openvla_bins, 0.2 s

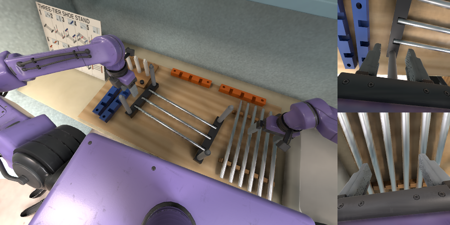R 402 95 566, 0 44 90, -94 -31 15, 94. L -171 -97 581, 3 41 91, 84 48 -25, 49. Base. Head 20 64. Camera 634, 0 -44 -90

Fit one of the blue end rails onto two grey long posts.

128 128 128 128 128 128 255 96 130 146 126 124 124 133 128 128 128 128 128
